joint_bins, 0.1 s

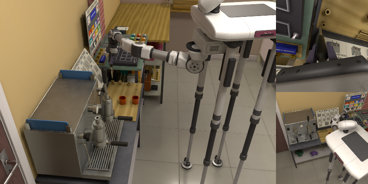R joints 23 94 99 53 93 86 88, 728 -494 204, 20 6 -98, -27 96 1, 28. Torso joints 665. Base. Camera 782 1364 1211, -12 -81 -57, -99 15 0

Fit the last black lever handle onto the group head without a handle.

120 131 127 139 127 129 125 0 128 128 128 128
